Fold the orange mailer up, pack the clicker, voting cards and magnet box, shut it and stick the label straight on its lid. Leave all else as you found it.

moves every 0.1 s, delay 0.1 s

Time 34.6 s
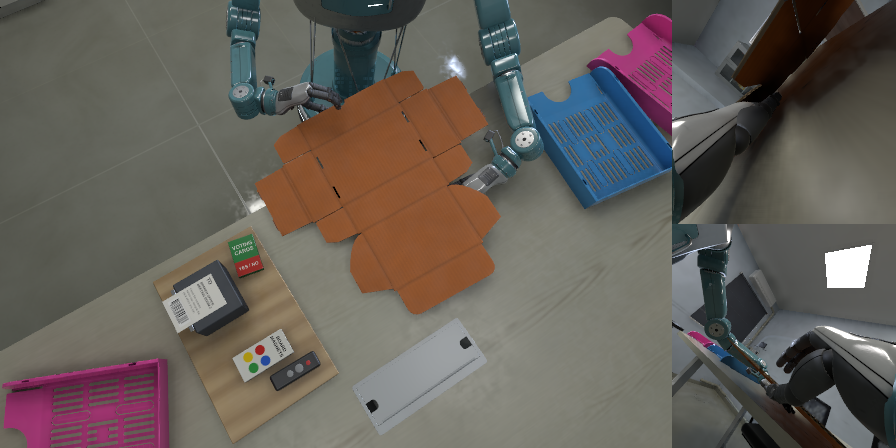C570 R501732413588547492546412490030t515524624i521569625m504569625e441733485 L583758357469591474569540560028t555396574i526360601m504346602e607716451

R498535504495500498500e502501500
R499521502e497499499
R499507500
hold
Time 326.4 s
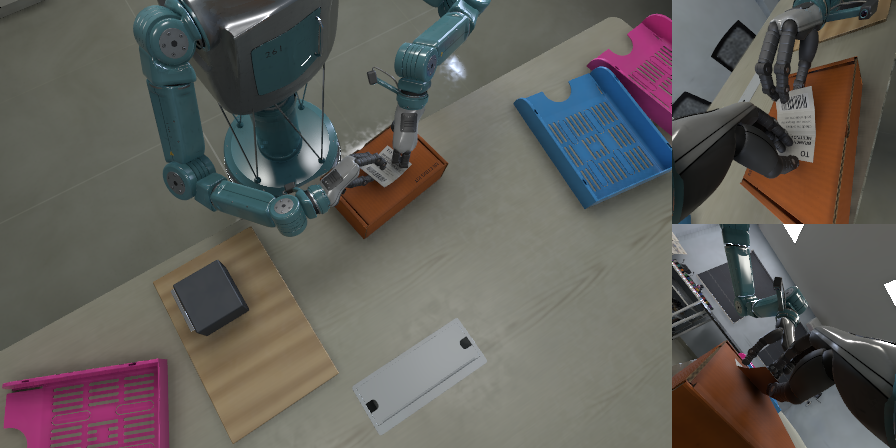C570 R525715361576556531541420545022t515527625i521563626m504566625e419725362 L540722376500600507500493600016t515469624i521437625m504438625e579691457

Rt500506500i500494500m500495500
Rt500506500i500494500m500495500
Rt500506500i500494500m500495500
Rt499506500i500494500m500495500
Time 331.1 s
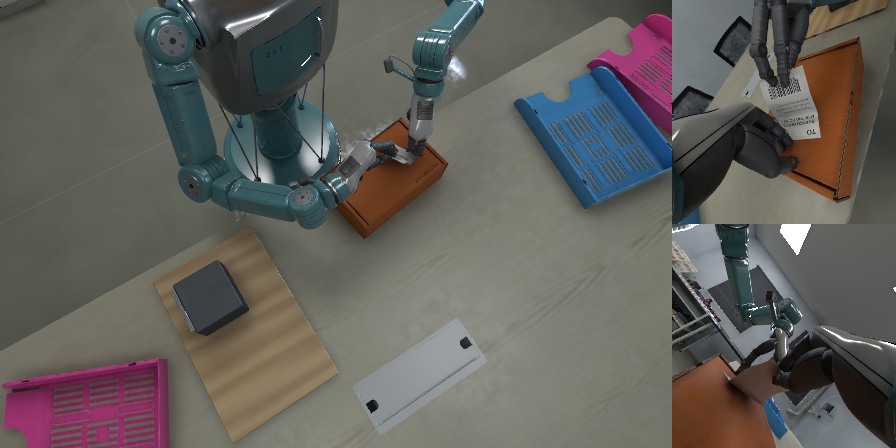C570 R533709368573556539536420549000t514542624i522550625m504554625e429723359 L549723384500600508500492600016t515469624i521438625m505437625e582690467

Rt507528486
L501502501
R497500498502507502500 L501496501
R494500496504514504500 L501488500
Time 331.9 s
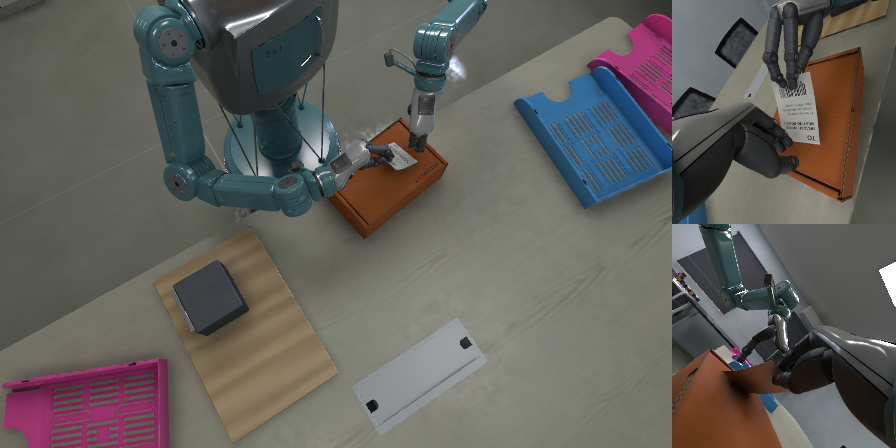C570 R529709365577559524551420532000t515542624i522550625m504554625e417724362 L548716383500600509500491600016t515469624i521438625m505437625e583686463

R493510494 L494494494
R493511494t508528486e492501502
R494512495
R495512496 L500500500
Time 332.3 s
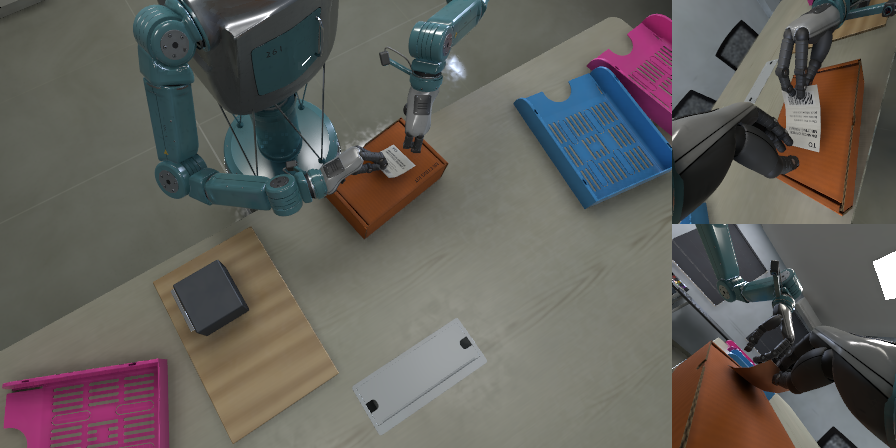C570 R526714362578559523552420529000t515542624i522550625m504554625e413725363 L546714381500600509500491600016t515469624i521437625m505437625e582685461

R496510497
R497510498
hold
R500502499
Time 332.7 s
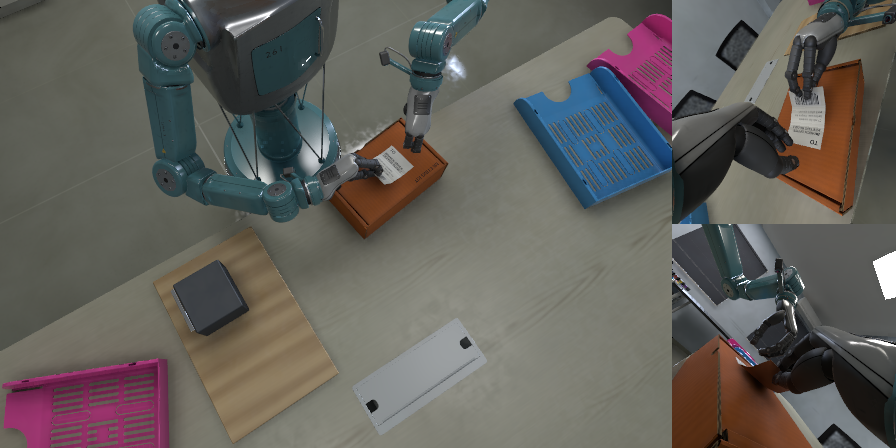C570 R525718361577559523552420529000t515542624i522550625m504554625e412726365 L546714381500600509500491600016t515469624i521437625m505437625e582685461

hold
hold
hold
hold
hold
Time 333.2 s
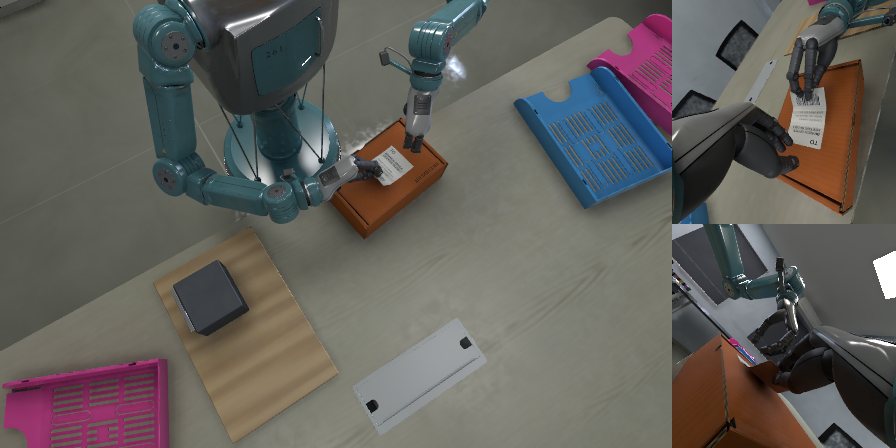C570 R525718361577559523552420529000t515542624i522550625m504554625e412726365 L546714381500600509500491600016t515469624i521437625m505437625e582685461

hold
L500500499
hold
Rt509528486i497478489
hold
L496503497
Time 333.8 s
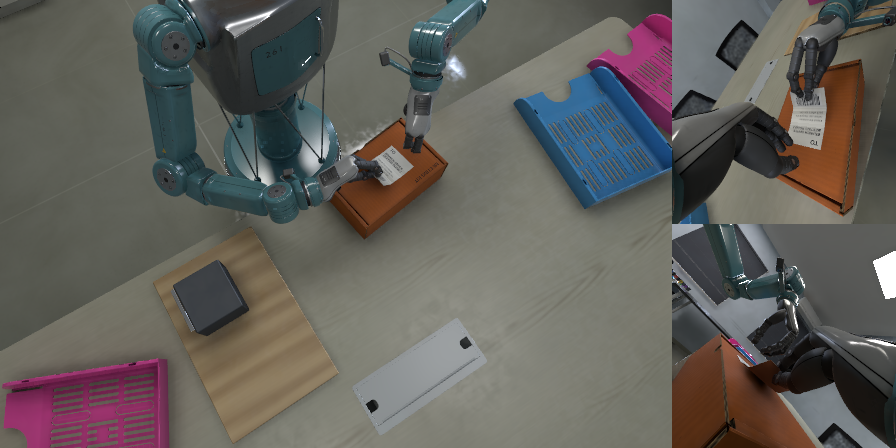C570 R525718361577559523552420529000t515542624i521550625m504554625e412726365 L546714381500600509500491600016t515469624i521437625m505437625e582685461

L491508493
L487511490
L487511489
L490510492
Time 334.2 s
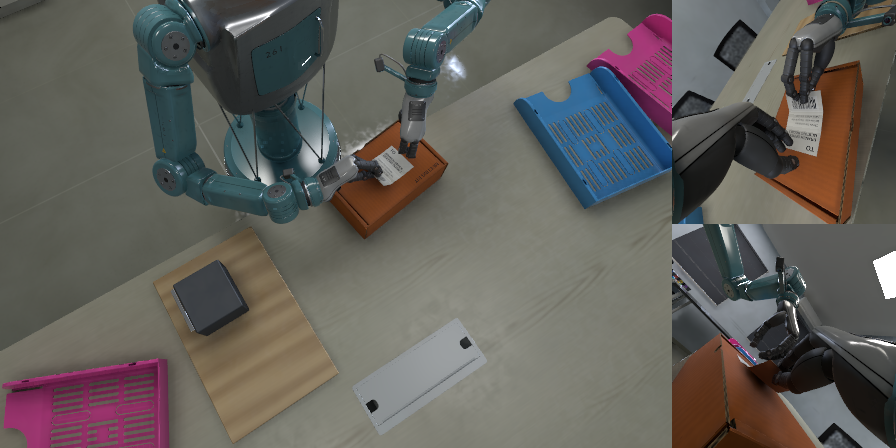C570 R525718361577559523552420529000t515542624i521550625m504554625e412726365 L542717378500600509500491600016t515469624i521437625m505437625e580688456

L495510496
L499509499
L501509500
L501509500
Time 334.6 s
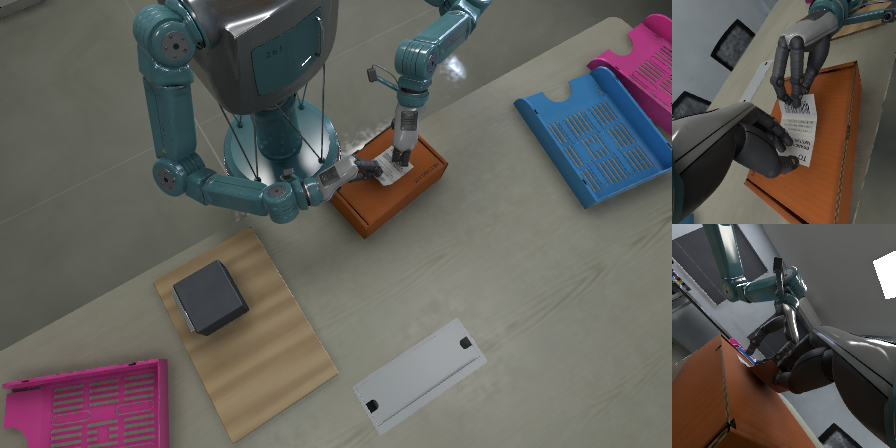C570 R525718361577559523552420529000t515542624i521550625m504554625e412726365 L540721376500600509500491600016t515469624i521437625m505437625e579690456

L500509500
L500508501
Li500499501
hold
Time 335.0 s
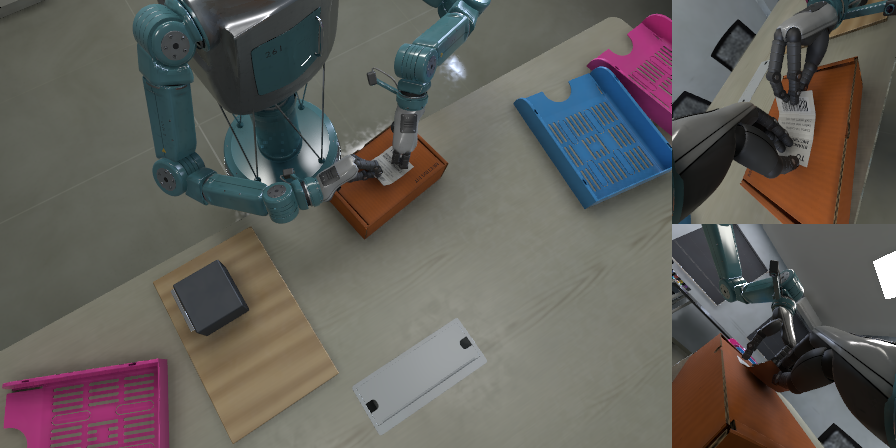C570 R525718361577559523552420529000t515542624i521550625m504554625e412726365 L540723376500600507500493600015t515469624i521439624m505438624e578691456

Li500498501m499500501
L500507502
Li500497501
Lm500499501
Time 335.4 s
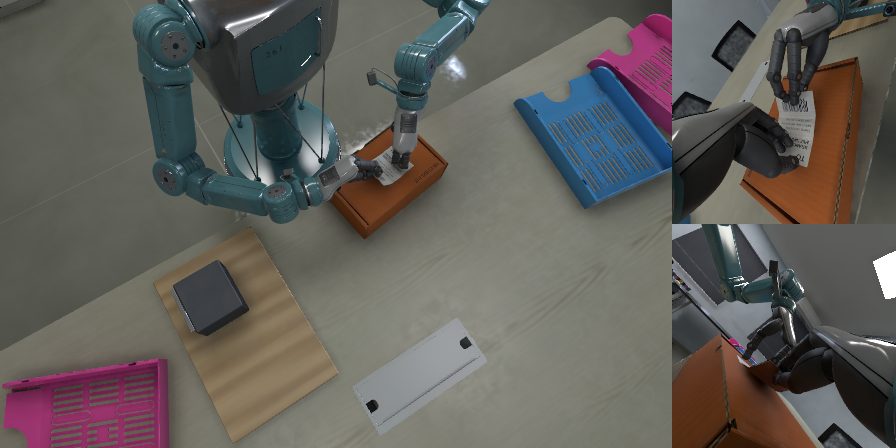C570 R525718361577559523552420529000t515542624i521550625m504554625e412726365 L540723376500600507500493600014t515469624i521440625m504439625e578691456

Rt505515494i499489495m500497498 Li500496502
Rt501500500i500499500m500499500
Rt500499500i500501500m500501500 Li500495502m500498501
Rt500499500i500501500m500502500 Lm500498501
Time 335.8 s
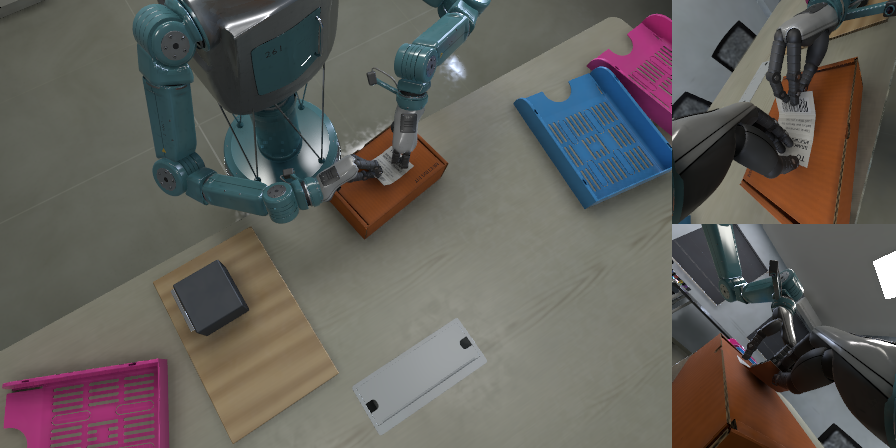C570 R525718361578559523552420529000t515540624i521551626m504555625e412726365 L540723376500600507500493600014t515469624i521440625m504438625e578691456

Rt500499500i500505501m500503500
Rt501499500i500505501m500503500 Li501494501
Rt501492499i500515499m500508500
Rt501485499i500520497m500513500 Li501493501
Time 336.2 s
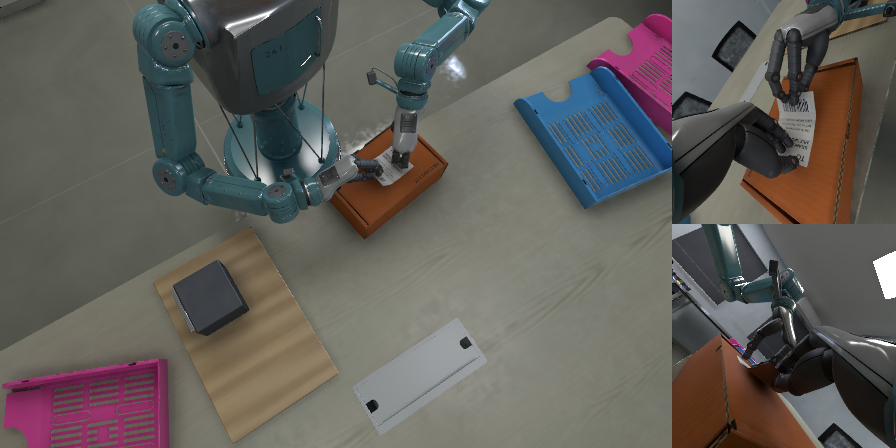C570 R525718361578559523552420529002t514538625i520551626m504558625e412726365 L540723376500600507500493600015t515469624i521439625m504438625e578691456

Rt501477499i500521499m500517501
Rt502475498i500517500m500515500 Lm500498502
Rt502480498m500508500 Li500493502
Rt501484498i501503500 Lm500498502
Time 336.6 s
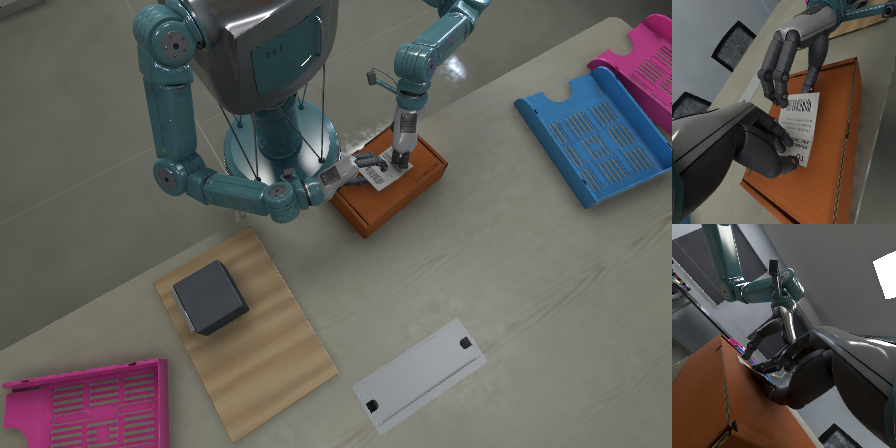C570 R525718361578559523552420529043t516518623i521576625m504577625e413726365 L540723376500600507500493600016t515469624i522438625m504438625e578691456

Li500494502
Rt500487500
R498502498 Lm500498501
R498501498t500489500
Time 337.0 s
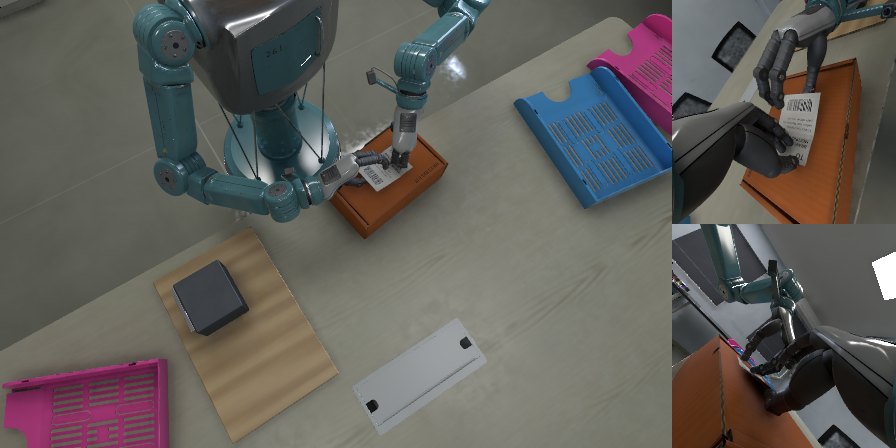C570 R525717361578558523552420529047t516515622i521577625m504578625e413726365 L540722376500600507500493600016t515469624i521437626m504438626e578691456

R498500498t500490500
R498499498
R499498498t499493500
R499498498t499496500
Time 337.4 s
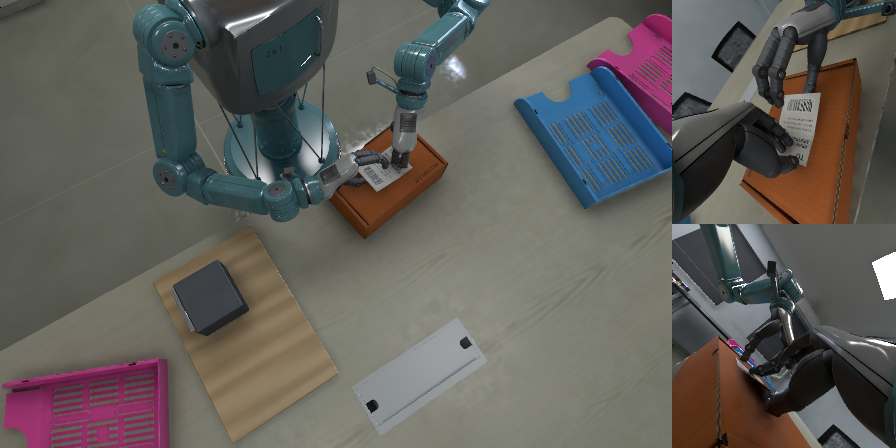C570 R525716361578559523552420529052t516510622i521577625m504578625e412726364 L540722376500600507500493600016t515469624i521438626m504438626e578691456

R500498499t499501500
R501498499t500504500 Li499495501
R501498500t500507501
Rt500506501
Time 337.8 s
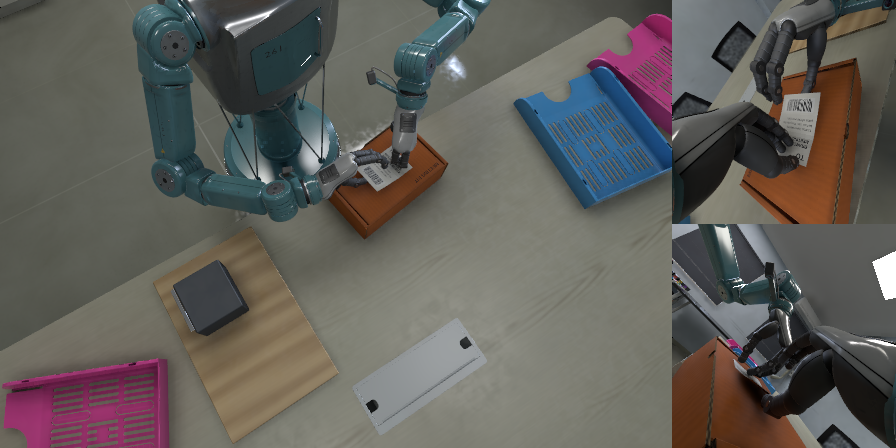C570 R525715361578559523552420529051t516511623i521577625m504578625e412725364 L540722376500600507500493600016t515469624i521438625m504438625e578691456

Rt500504501
hold
hold
Li500495501
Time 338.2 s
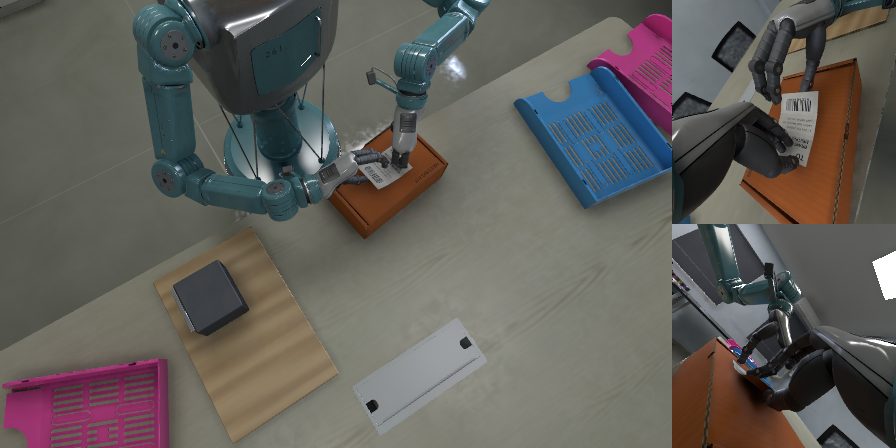C570 R525715361578559523552420529047t516516624i521577625m504578625e412725364 L540722376500600507500493600016t515469624i521438625m504438625e578691456

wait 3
Li501495502
R501501499
hold
Lm499498500
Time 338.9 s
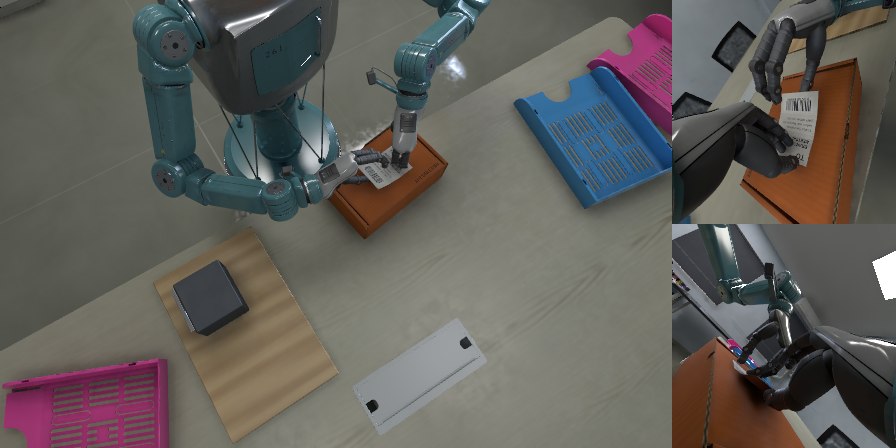C570 R525715361577559523552420529047t516516624i521577625m504578625e412725364 L540722376500600507500493600016t515469624i521438626m504437626e578691456

hold
hold
R498499495 Li500495501
R493498489
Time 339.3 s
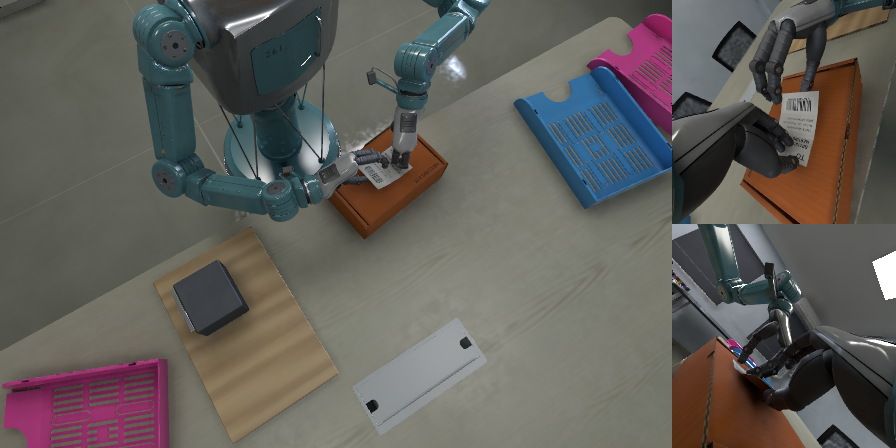C570 R525715361577559523552420529047t516516624i521577625m504578625e412725363 L540722376500600507500493600016t515469624i521438626m503436625e578691456

R481496479500499502500
R470496472500496504500 Lm501500500
R468499471498492508500
R471504473497489512500 Lm501501500
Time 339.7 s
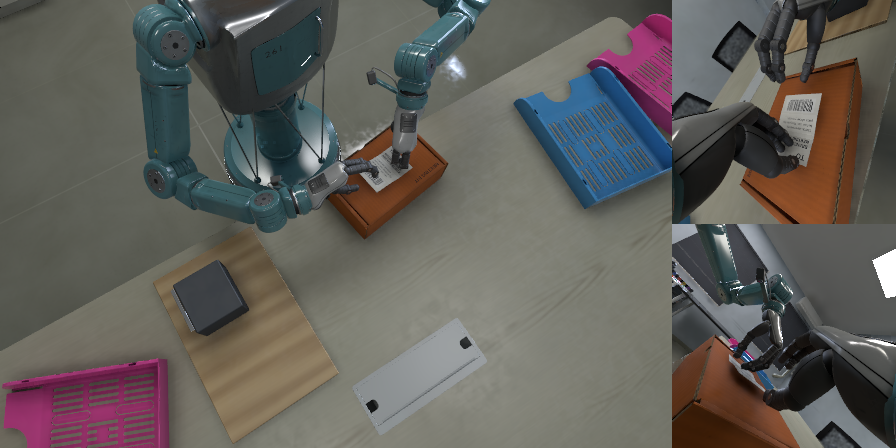C570 R515714352574562525554422532046t516516624i521577625m504578625e407720358 L540722376500600507500493600016t515469624i521438625m504436625e578691456

R473506475497488514500
R474507476497487514500
R475509477497487514500
R478514479498488513500
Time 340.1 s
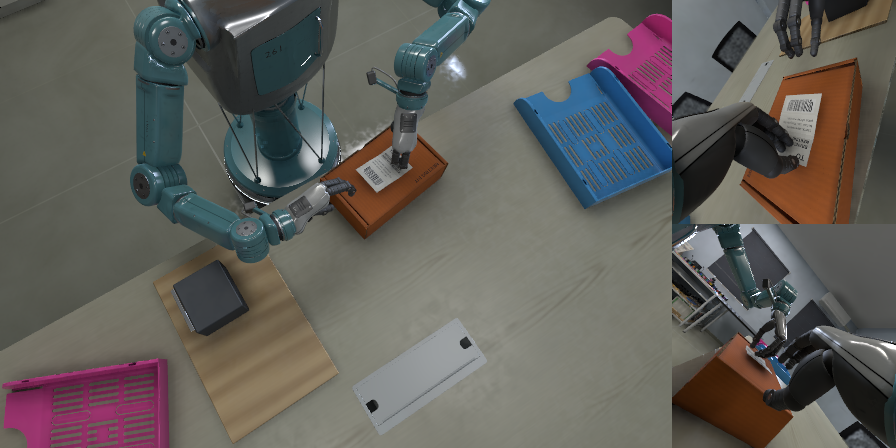C570 R503717341555576534561436546046t516516624i521577625m504578625e408711349 L540722376500600507500493600016t515469624i521438625m505437625e578691456

R486528487499493508500
R496541496e503505503
R506536504
R511522508
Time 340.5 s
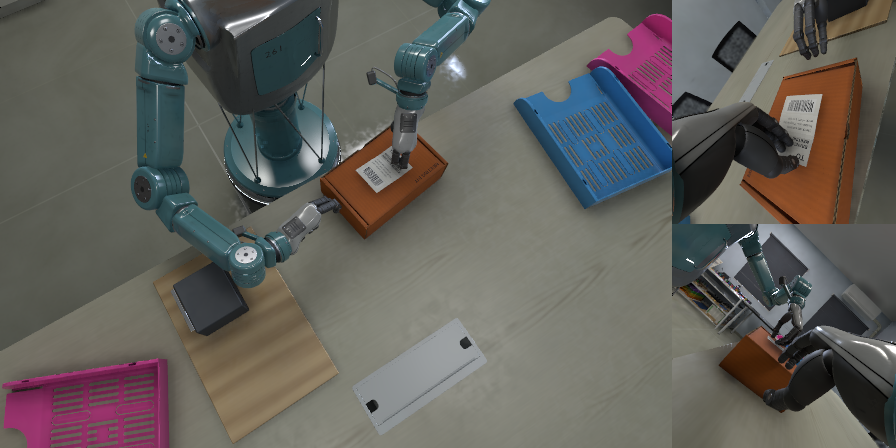C570 R497730337544582537562442552046t516516624i521577625m504578625e410711349 L540722376500600507500493600016t515469624i521438625m505437625e578691456

R509511507
hold
hold
hold
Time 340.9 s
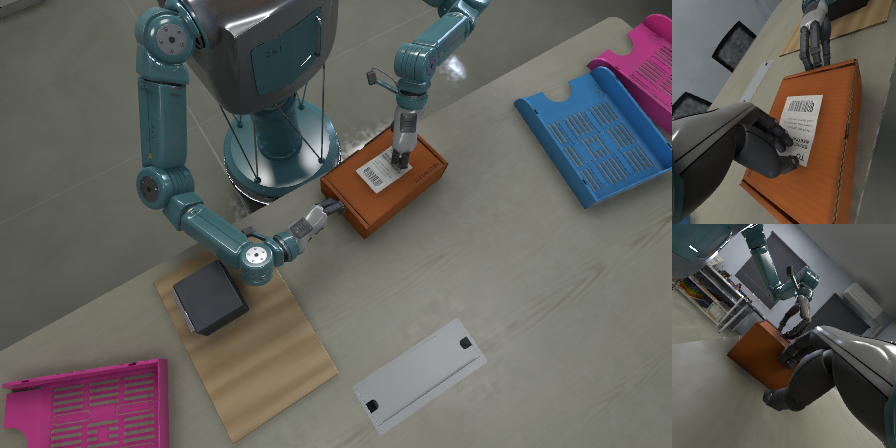C570 R500733339544582537562442552046t516516624i521577625m504577625e411713350 L540722376500600507500493600016t515469624i521438625m505437625e578691456

L496507498
L491506493
L487505491
Rm500501501 L488504491i501492501
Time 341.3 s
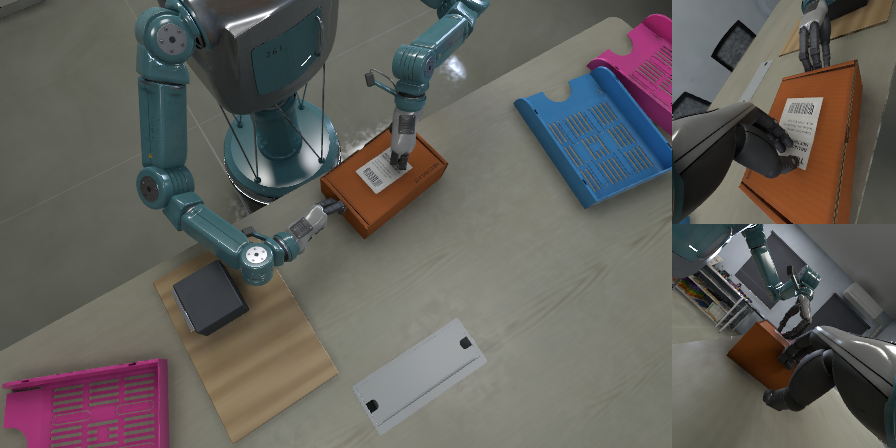C570 R500733339544582537562442552046t516516624i521577625m504577625e411713350 L538723374500600508500492600014t515469624i521440625m505438625e577691453

L492504495i501491502m499499501
Rt499501501
Li501491502
hold
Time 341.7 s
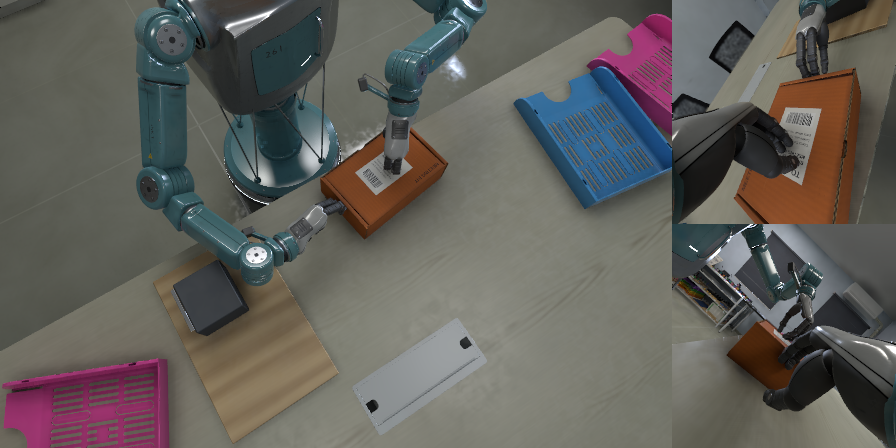C570 R500733339544582537563442552046t515516624i521577625m504577626e411713350 L535723372500600508500492600015t515469624i521438625m504438625e576691451

Rm500501500 L498504499i501492502
L493505495
L488505490
L485505488m500498501
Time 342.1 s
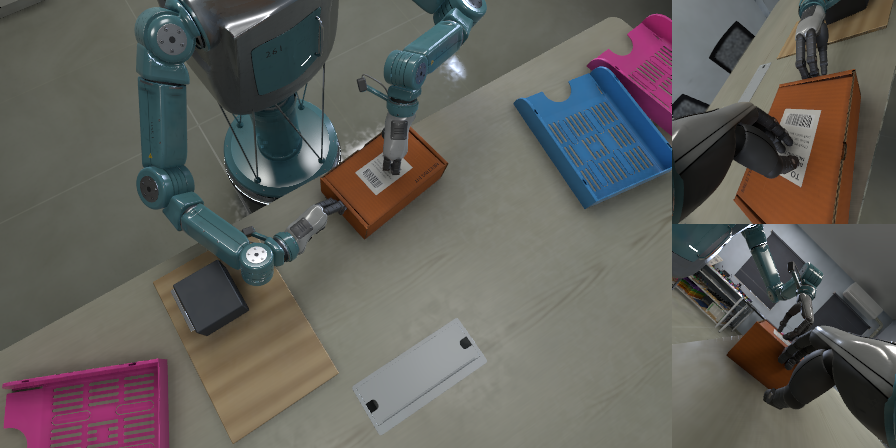C570 R500733339544582537563442552045t515517625i521577625m504577626e411713350 L534722371500600508500492600015t515469624i521438625m504438625e574691448

L485505488
L485505488e491498485
Rm500502500 L484505488
L484506488m501498501
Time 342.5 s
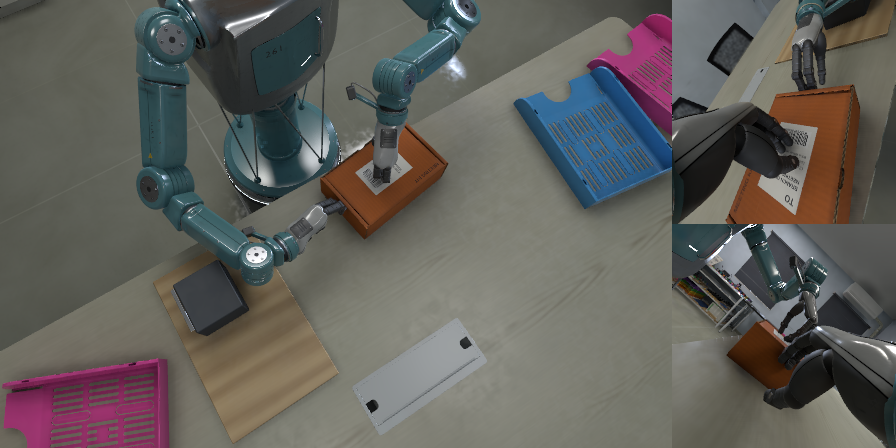C570 R500733339544582537563442552045t515517625i521577625m504577626e411713350 L528722366500600508499492600016t515469624i521438625m504438625e570690442

L485506489
Rm500502500 L490506493
Li500492502m500497501
hold
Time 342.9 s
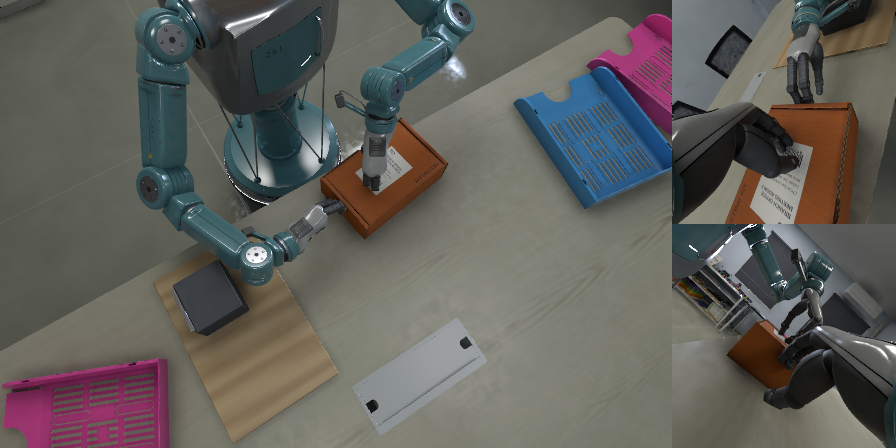C570 R500733339544582537563442552045t515517625i521577625m504577625e411713350 L523723362500600508499492600015t515469624i521438625m505438625e567690438

Rm500502500
R499498498t500497500i500503501m500505500 L500502501t500503500i501488502m500494501
R491488490500501501500t500492500i500508501m500511500 L503487502500500500500t500509500i501481501m500487500
R483477483500505500500t500487499i500513500m500518499 L508471504498499500500t500514500i501475500m500481499
R487475484500511500500t500484500i500516500m500516500 L523470511493498500500t500517500i500485499m500484499
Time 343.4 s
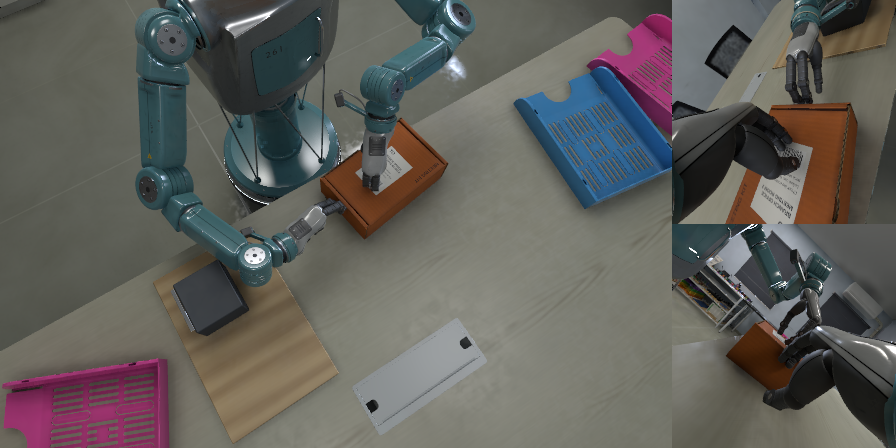C570 R498730336544582536564443551057t515512625i522583626m504585625e408710348 L524719362500600507499493600033t515474624i522424626m504429625e569688438

R496480489500516500500t500482500i500517500m500514500 L537481519488497499500t500518500i499491499m500486500
R503484492500519500500t500484498i500515498m500512500 L546490523486497499500t500518500i499492499m500487500
R503484492500519500500m500508500 L547492524485497499500t500518500i500488500m500485500e526504557
R502484492500519500500 L546491523485496499500t501515500i500488500m500484500e522502560
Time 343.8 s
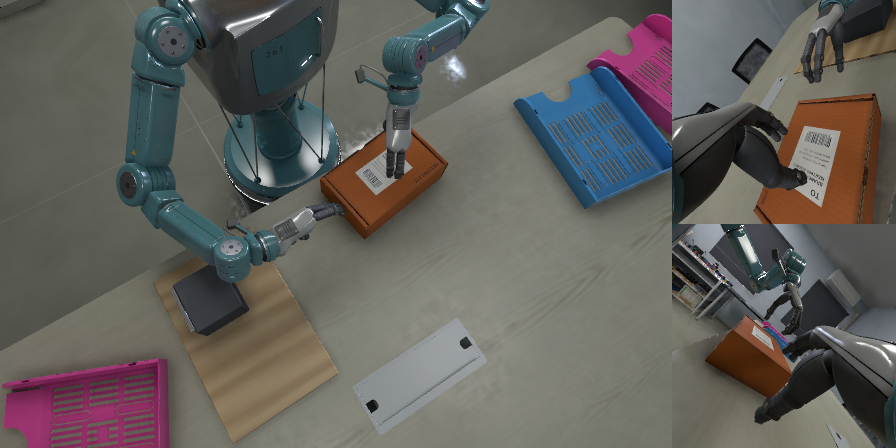C570 R496721331552582524574443535096t515491624i522604625m504604625e398709350 L540711370501599490495511599072t515496625i521408625m504409625e580689459

R503484491500519500500 L546491523485496499500t501513498i500491499m500487500
R503484491500519500500 L546492523485497498500i500493499
R503484492500519500500 L547492523485496498500
R503484492500519500500 L546492523486496499500
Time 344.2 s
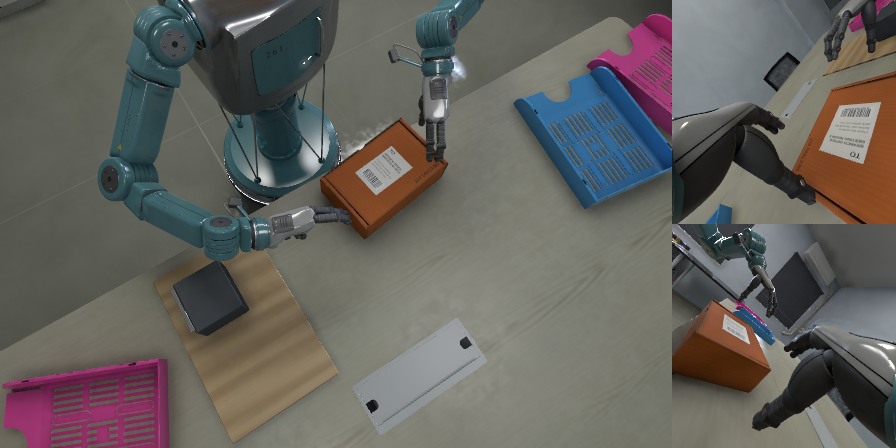C570 R498714327556582509581443512096t515488623i522606624m504606625e391705351 L560707379505594467491533594096t516511623i521395624m504394625e585689485

R503484492500519500500 L546493523486496499500
R504484492500519500500 L546493523485497499500
R504484493500519499500 L543493521486497499500
R504484493500519499500 L527495513491498499500
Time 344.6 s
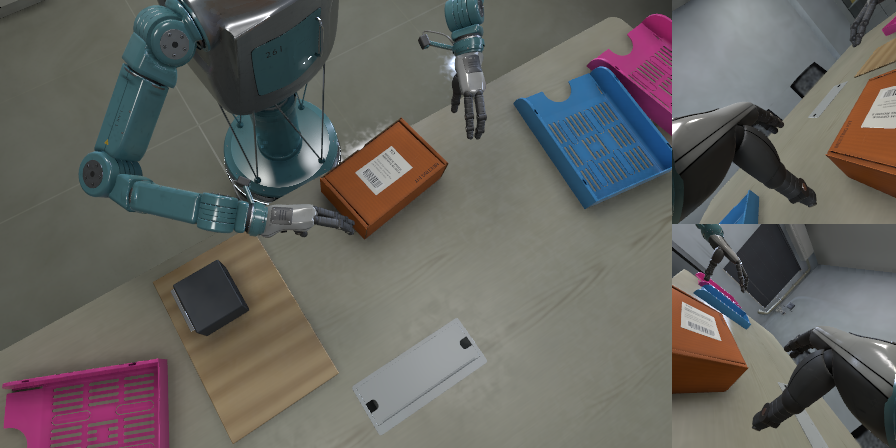C570 R499707323556582492582443489096t515488623i522606624m504606625e387700350 L580703389509585448486553584096t515512623i521394624m504394625e583684507

R504485492500518500500 L509499504
R502490493500512500500
R500497497500505500500
R500500499
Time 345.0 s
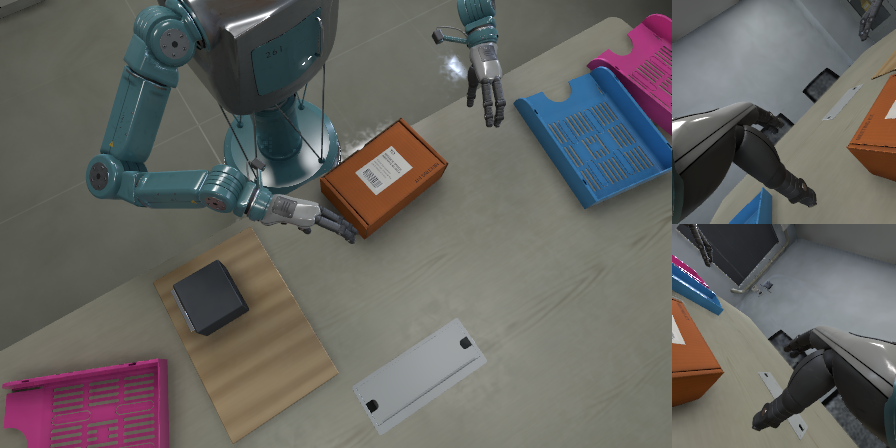C570 R500702320554582481577443472096t515488623i522606624m504606625e390703350 L585702391510582444486557581096t515512623i521394624m504394625e582683510

hold
L500500500
hold
hold
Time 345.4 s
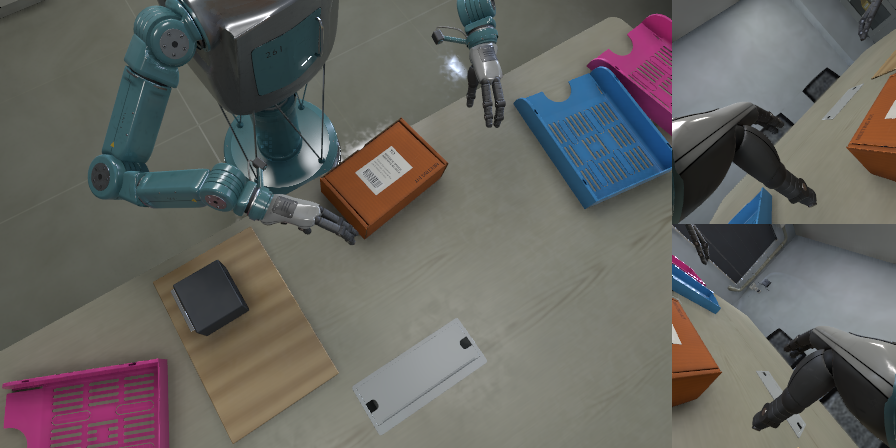C570 R500702319554582481577443472096t515488623i522606624m504606625e390703350 L585702391510582444486557581096t515512623i521394624m504394625e582683510

hold
hold
hold
hold
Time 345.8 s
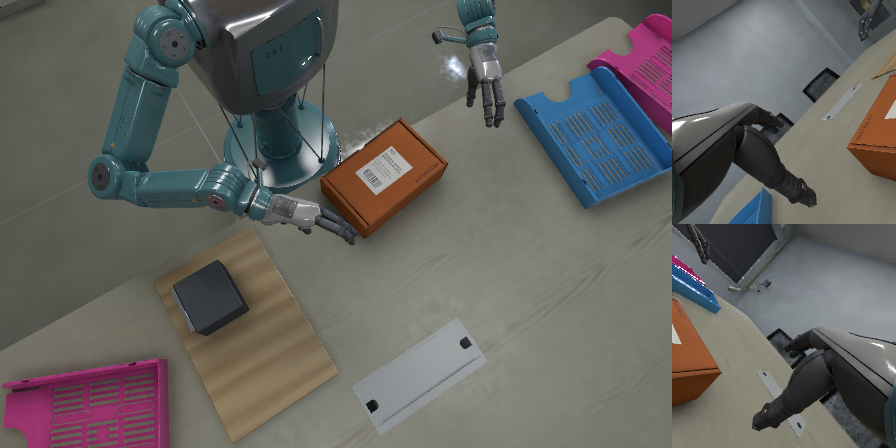C570 R500702319554582481577443472096t515488623i522606624m504606625e390703350 L585702391510582444486557581096t515512623i521394624m504394625e582683510

hold
hold
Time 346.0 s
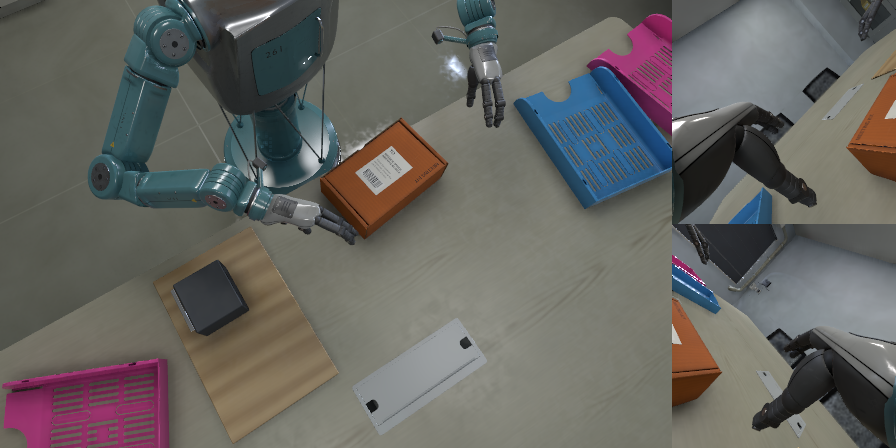C570 R500702319554582481577443472096t515488623i522606624m504606625e390703350 L585702391510582444486557581096t515512623i521394624m504394625e582683510

hold
hold
hold
hold
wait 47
done
